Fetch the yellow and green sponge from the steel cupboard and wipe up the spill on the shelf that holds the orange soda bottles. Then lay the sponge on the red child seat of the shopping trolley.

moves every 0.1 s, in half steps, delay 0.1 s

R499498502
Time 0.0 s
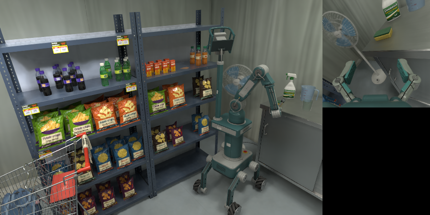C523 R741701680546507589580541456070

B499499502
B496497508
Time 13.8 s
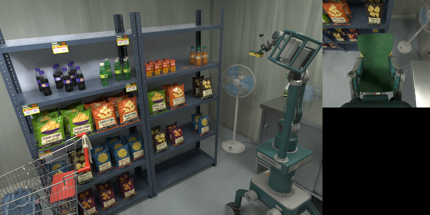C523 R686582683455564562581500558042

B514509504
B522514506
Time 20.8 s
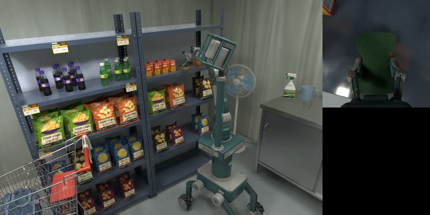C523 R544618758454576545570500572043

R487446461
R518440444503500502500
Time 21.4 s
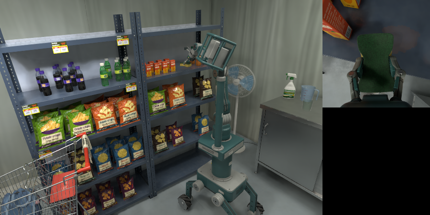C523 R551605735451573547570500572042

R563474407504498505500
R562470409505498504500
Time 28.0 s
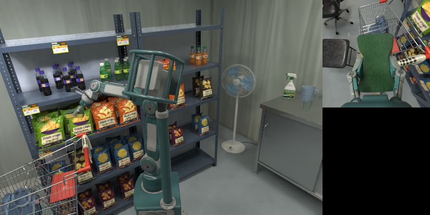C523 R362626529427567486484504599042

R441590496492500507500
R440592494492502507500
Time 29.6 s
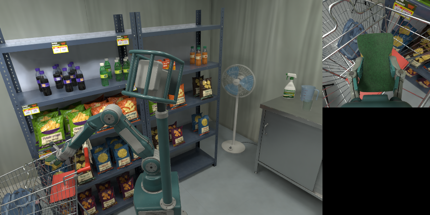C523 R312706525427558535538493592042

R473554517488538499500
R480550520485538497500
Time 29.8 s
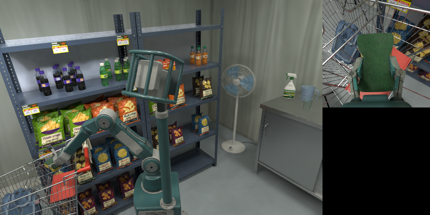C523 R308713527432560543551495586042

R487550521484536495500
R492550521485534494500
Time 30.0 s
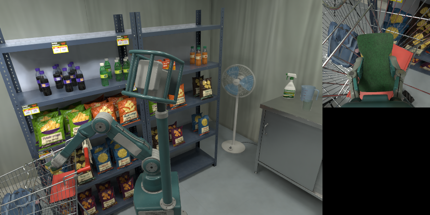C523 R306720530442565549565500576042

R495550524486534495500
R500552524488536493500
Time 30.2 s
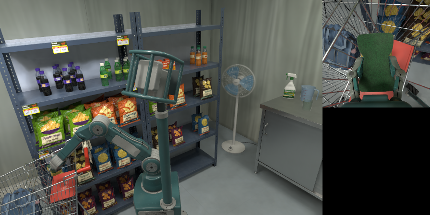C523 R305726532450568553574502567042

R502554524487536491500
R506556522487536491500
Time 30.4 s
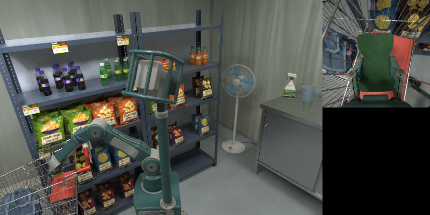C523 R305732534460573556582503556042

R510554520490534490500
R511544515491528491500
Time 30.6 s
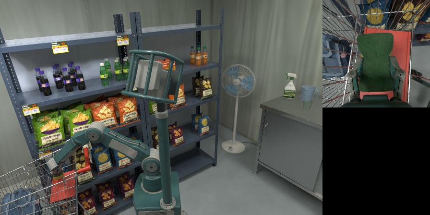C523 R306739537470576557589502545042

R510532510495520494500
R508516506498510496500
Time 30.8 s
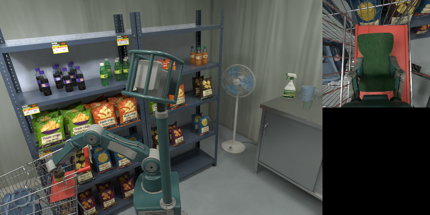C523 R307742537475578557592501539042

R503504502498504499500
hold
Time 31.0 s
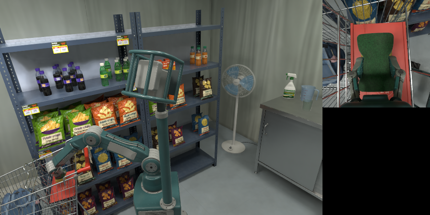C523 R307744538478579558593500537042

hold
hold
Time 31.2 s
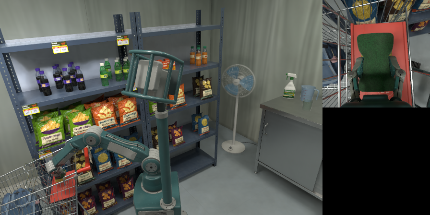C523 R307744538478579557593500536042

hold
R503496500
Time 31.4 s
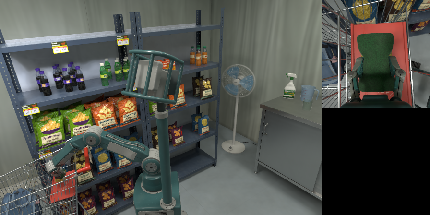C523 R307744538478579557593500536042

R503494500
hold
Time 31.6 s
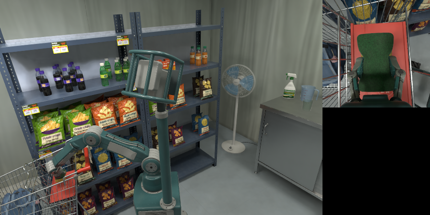C523 R307743538478579557593500536042

hold
hold
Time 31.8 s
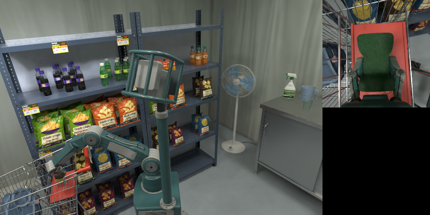C523 R307743538478579557593500536042

R502512501
R503528502500502500500
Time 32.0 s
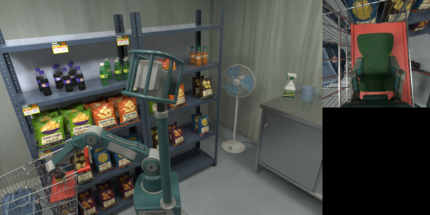C523 R307744538478579557593500536042

R503540502
R503540502500502500500
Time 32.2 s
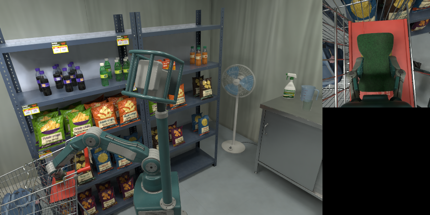C523 R307747538478579558594500535042

R504534501
R504524501
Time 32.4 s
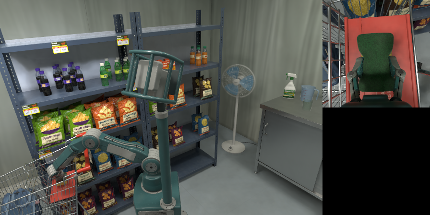C523 R308753538479579558594500535042

R502510501
R502504501
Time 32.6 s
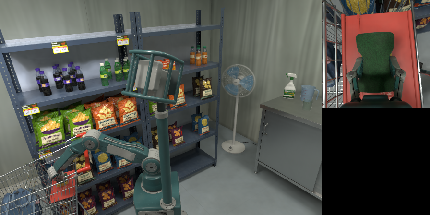C523 R308754538479579558594500535043

hold
hold
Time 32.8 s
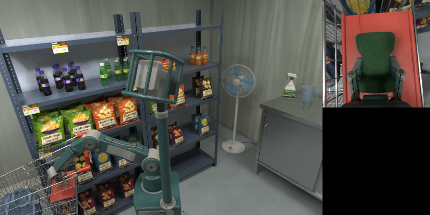C523 R308754538478579558594500535043

R502500501500500500527
hold
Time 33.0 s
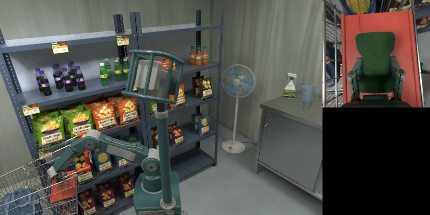C523 R308754538478579558594500535043

hold
hold
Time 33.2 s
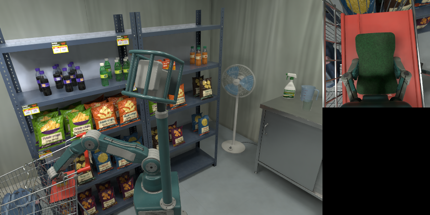C523 R308755538479579558594500535067

hold
hold
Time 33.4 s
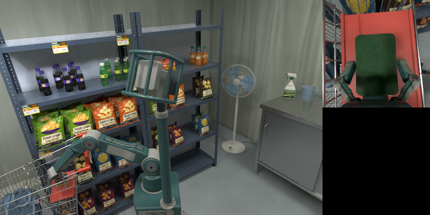C523 R308755538479579558594500535070

R503492500
R505476496
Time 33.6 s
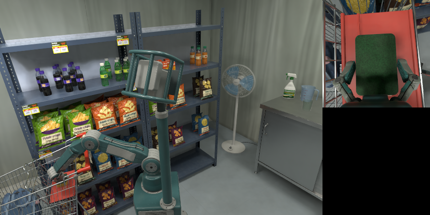C523 R308754538479579558594500535070

R505454494
R504430491
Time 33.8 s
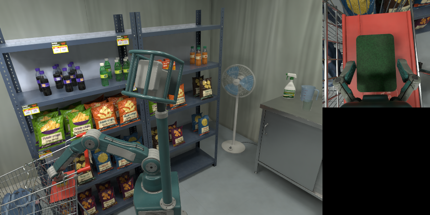C523 R308752537479579558594500535070

R506414492
R505402494
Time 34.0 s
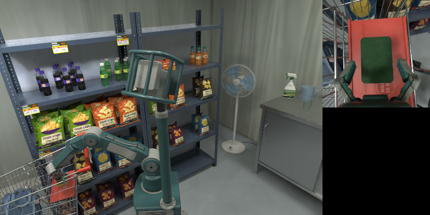C523 R308741536478579558594500535070

R504392498
R504388498
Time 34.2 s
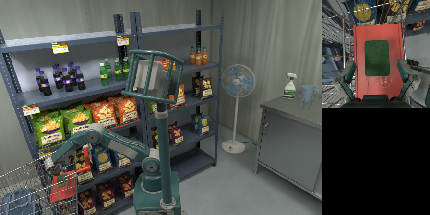C523 R308733535478579558594500535070

R504388498
R502388497
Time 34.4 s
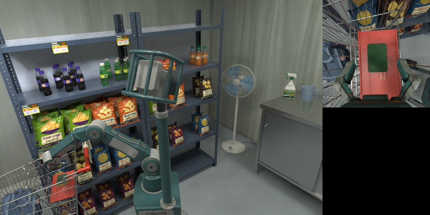C523 R309719535478579558594500535070

R502392497
R504410498
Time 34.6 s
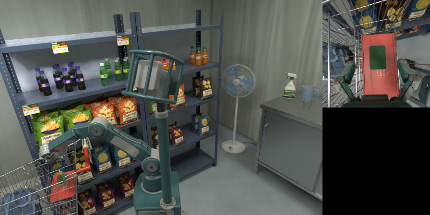C523 R309710535478579558594500535070

R503434500
R502464501
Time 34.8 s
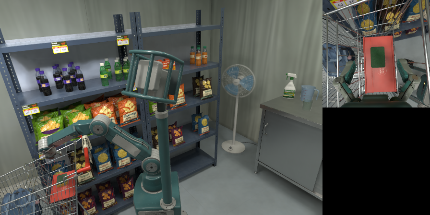C523 R309700534478579558594500535070

hold
hold
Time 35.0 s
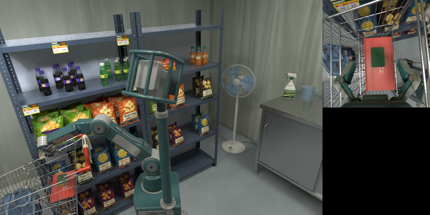C523 R309698534479579558594500535070

hold
hold
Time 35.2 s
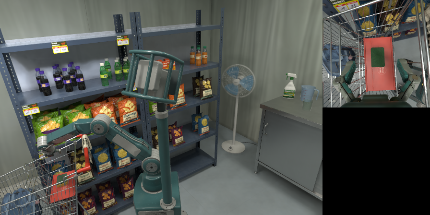C523 R309698534479579558594500535070

hold
hold
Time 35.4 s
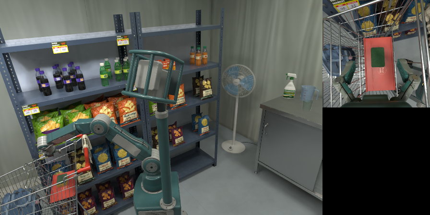C523 R309698534479579558594500535070

hold
hold
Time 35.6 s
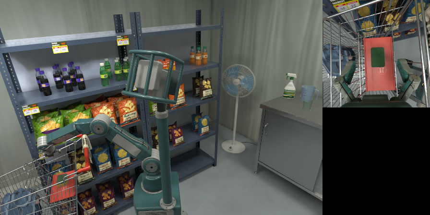C523 R309699534479579558594500535070

hold
hold
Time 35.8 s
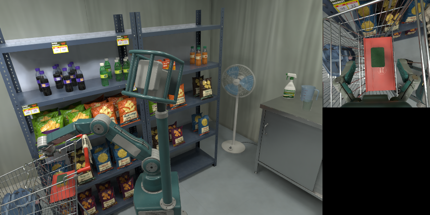C523 R309699534479579558594500535070

hold
hold
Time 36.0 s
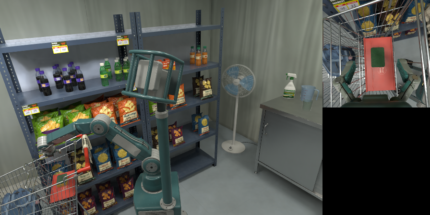C523 R309699534479579558594500535070

hold
hold
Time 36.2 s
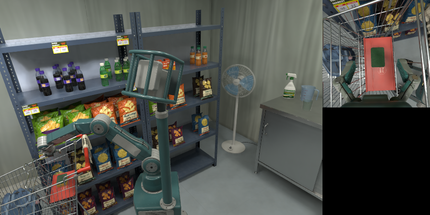C523 R309699534479579558594500535070

hold
hold
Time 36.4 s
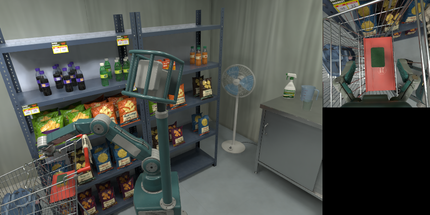C523 R309699534479579558594500535070

done
